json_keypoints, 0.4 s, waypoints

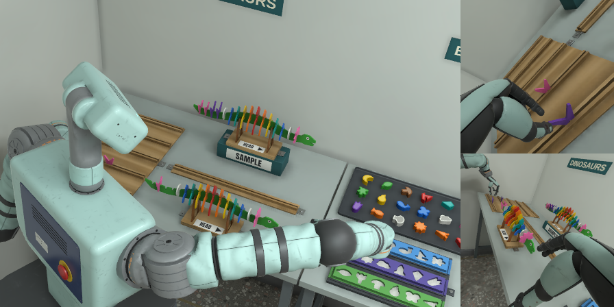R 499 -235 172, -32 32 -89, 41 89 17, 81, tips 13 -10 103, 18 89 104, 3 90 105. L 275 473 72, 0 -1 -100, -90 -43 0, 6, tips 13 -26 105, 13 -52 106, 6 -36 62. Base. Camera -416 -812 1354, 54 53 -65, 74 -67 7
{"right": {"points": [537.3, -273.4, 279.2, 478.5, -280.2, 163.3, 520.1, -190.3, 180.6], "thumb": [12.6, -10.4, 103.3], "index": [17.8, 89.0, 104.3], "middle": [3.4, 89.6, 105.3]}, "left": {"points": [274.8, 474.0, 192.0, 263.5, 467.4, 72.0, 287.1, 478.6, 72.1], "thumb": [12.6, -25.6, 104.7], "index": [13.2, -52.4, 105.8], "middle": [5.7, -36.2, 61.7]}, "base": [0.0, 0.0, 0.000]}

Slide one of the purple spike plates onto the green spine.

{"right": {"points": [537.2, -273.3, 279.3, 478.5, -280.1, 163.4, 520.0, -190.2, 180.7], "thumb": [12.6, -10.3, 103.3]}, "left": {"points": [275.8, 473.4, 188.4, 263.6, 467.7, 68.5, 287.3, 478.9, 68.4], "thumb": [12.7, -25.6, 104.7], "index": [13.2, -52.7, 105.8], "middle": [5.7, -36.2, 61.4]}, "base": [-0.1, -0.1, 0.000]}
